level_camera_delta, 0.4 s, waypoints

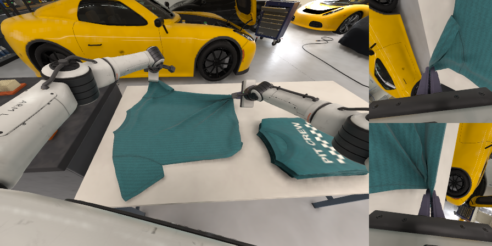R 312 452 611, 2 65 76, 2 -76 65, 4. L -193 375 694, -29 69 67, -2 69 -72, 3. Base. Head 11 49. Camera 508, 0 75 66, 100 0 0

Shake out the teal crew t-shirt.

R499492493498501500497 L497477483500500500497 B500500500
